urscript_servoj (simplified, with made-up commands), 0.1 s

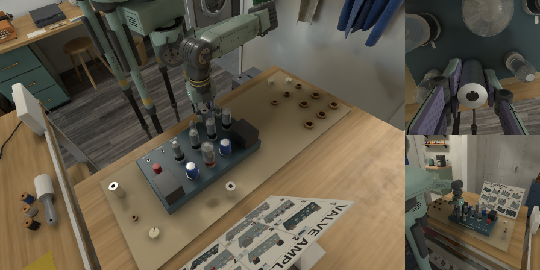R joints -49 101 69 136 67 96 112, 511 -117 104, 0 0 -100, -38 -92 0, 27. Torso joints 617. Base. Camera 925 -458 655, -50 38 -77, 71 70 -12
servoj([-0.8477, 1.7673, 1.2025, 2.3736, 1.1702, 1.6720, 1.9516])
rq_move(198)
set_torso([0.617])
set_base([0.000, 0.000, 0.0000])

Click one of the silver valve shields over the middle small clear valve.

rq_move(174)
set_base([0.000, 0.000, 0.0001])
